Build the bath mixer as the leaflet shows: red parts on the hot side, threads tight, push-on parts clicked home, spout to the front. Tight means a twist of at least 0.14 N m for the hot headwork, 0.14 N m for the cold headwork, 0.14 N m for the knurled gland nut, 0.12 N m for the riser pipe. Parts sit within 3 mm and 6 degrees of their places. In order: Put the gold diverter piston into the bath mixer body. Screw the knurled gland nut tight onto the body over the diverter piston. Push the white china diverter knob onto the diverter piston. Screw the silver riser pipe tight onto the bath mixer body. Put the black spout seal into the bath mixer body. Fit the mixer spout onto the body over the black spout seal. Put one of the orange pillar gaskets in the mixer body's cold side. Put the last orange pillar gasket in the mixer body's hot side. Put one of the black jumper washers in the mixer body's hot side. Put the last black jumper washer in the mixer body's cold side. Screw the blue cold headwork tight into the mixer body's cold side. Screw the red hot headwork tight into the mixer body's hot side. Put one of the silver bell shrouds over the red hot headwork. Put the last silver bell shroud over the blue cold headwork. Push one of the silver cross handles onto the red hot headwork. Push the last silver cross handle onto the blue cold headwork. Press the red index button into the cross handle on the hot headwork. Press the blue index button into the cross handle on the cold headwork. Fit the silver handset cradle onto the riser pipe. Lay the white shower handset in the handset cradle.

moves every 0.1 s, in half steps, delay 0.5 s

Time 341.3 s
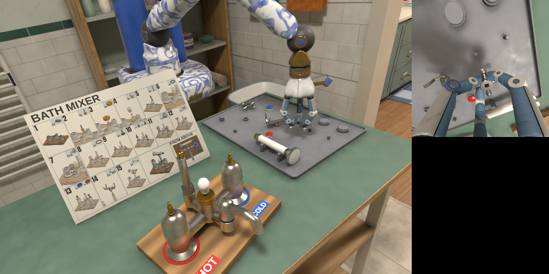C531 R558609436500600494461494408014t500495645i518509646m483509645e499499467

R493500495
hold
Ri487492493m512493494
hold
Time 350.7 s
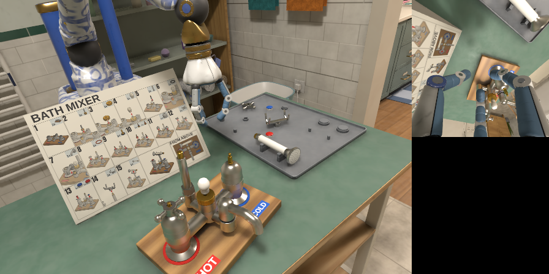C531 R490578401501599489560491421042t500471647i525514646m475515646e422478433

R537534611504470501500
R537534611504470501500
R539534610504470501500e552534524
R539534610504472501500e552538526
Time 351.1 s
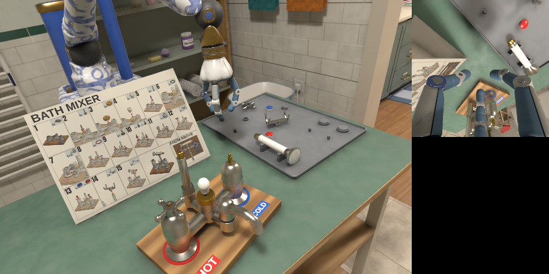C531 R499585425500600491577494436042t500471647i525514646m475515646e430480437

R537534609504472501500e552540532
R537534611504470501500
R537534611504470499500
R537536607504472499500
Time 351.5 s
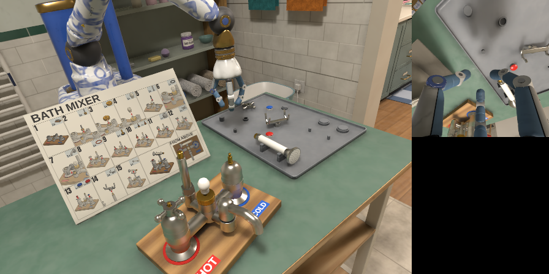C531 R507593449500600494589497455042t500471647i525514646m475515646e441485443

R533536599504474499500
R527536582504478499500
R518536556502484498500
R510526529502492498500
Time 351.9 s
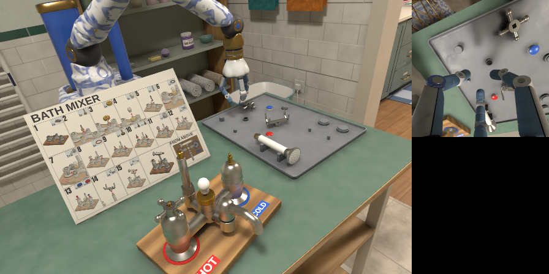C531 R516600473499600497597500475042t500471647i525514646m475515646e452494450

R504512509
hold
hold
hold
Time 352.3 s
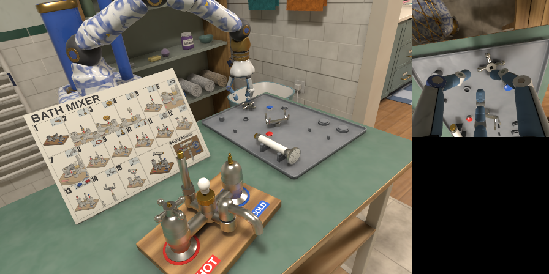C531 R523608494499600499600501494042t500471647i525514646m475515646e463504461

hold
hold
R498498498
hold
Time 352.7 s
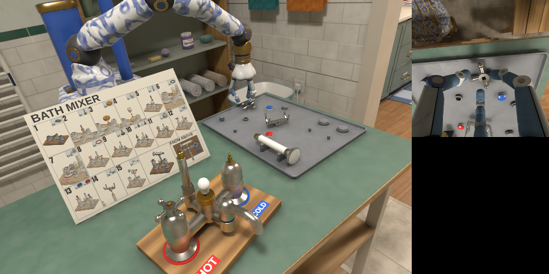C531 R525612498500600500600500498042t500471647i525514646m475515646e465507463

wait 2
R500516498500498502500
R500532498
R500534500
R500524500
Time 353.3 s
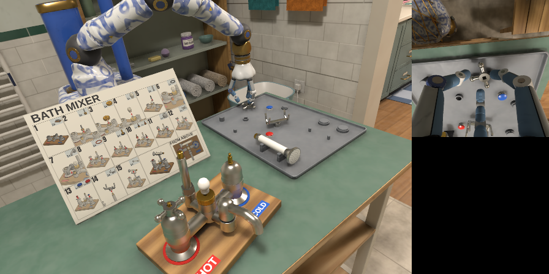C531 R524612498500600500600500498042t500471647i525514646m475515646e464507463

R498514500
hold
R500500500
Rt500503500i498499500m502499500
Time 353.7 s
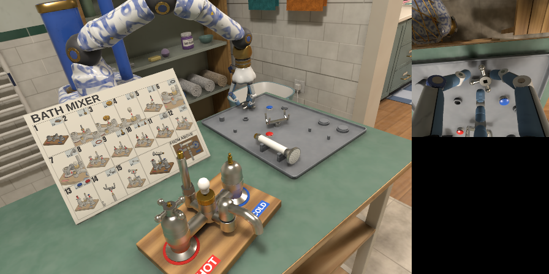C531 R524616498499600500600501499042t500471647i525514646m475515646e465509463

Rt500506500i496498500m504498500
hold
Rt500506500i496498500m504498500
Rt500505500i496497500m504497500
Rt500505500i496497500
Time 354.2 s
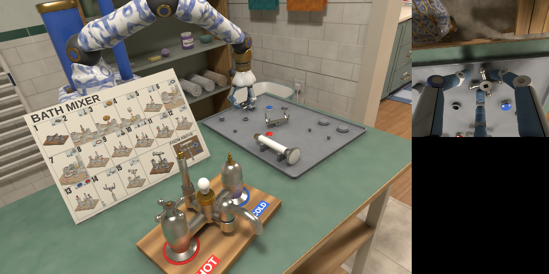C531 R524619498499600500600501499042t500471647i525514646m475515646e466511463

Rt500505500i496497500m504497500
Rt500505500i500501500m499500500
Rt500505500i500501500m499501500
Rt500505500
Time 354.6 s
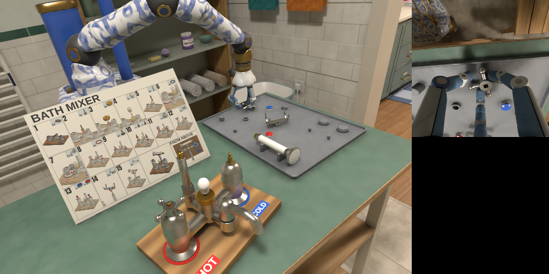C531 R524619498499600500600501499031t500478647i521512646m479512646e466511463

Rt500505500
Rt500505500
Rt500505500
Rt500505500
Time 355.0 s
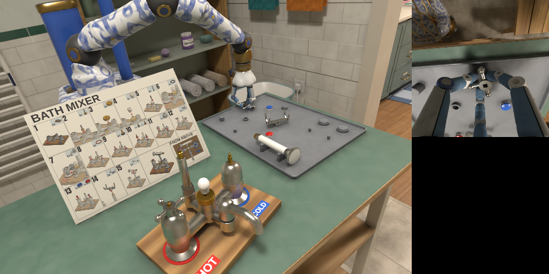C531 R524619498499600500600501499025t500484647i519511647m480511647e466511463

Rt500502499i498499499m502499499
Rt500503498i494496498m506497498
Rt500503497i492496497m507496497
hold
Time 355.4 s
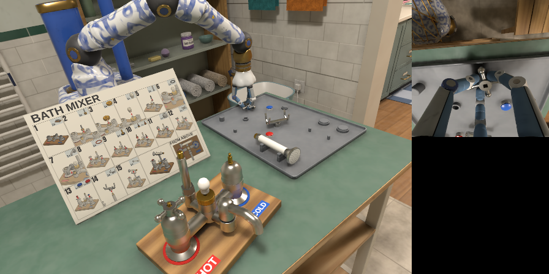C531 R524619498499600500600501499022t500490647i520511647m479512647e466511463

Rt500504498i493497497m507496497
Rt500505497i492496496m508496496
Ri491496496m509496496
Rt500505497
Ri490496496
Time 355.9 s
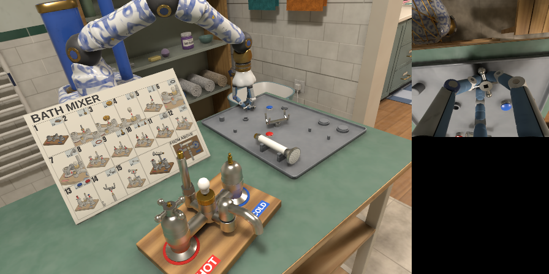C531 R524619498499600500600501499017t500493646i518510646m481511646e466511463

Ri490495496m510495496
Rt500505498
Ri490495495
R500496500t500506497i489495495
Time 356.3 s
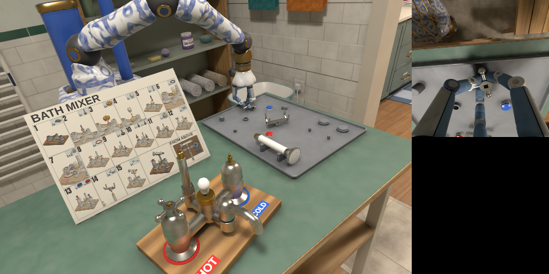C531 R524619498499600500600501499016t500494645i518509646m481510646e466511463

R500482500e499496494
R500468500m511495495
R500464500m512494495
R500468500t500507496i488494494m512494494
R500480500i487494494m513493494
